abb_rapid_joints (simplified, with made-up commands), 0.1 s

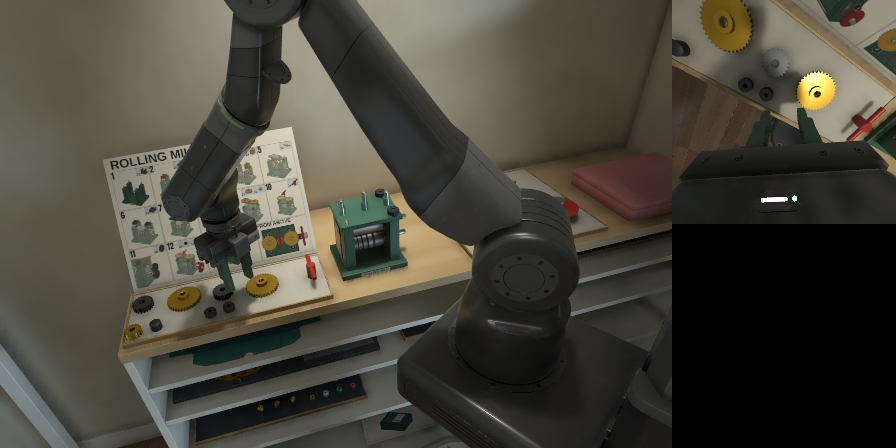R joints -28 48 90 0 43 22, 527 171 82, 0 0 -100, 10 -100 0, 36. Torso joints 478. Camera -110 457 629, 63 -55 -55, -70 -71 -9
MoveAbsJ [-27.7,47.7,89.6,-0.2,42.9,22.2], v10, fine, tool0;
g_MoveTo 36.4;
Set_torso [478.0];

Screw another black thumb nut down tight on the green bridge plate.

MoveAbsJ [-29.4,50.4,86.6,0.1,42.6,10.5], v200, fine, tool0;
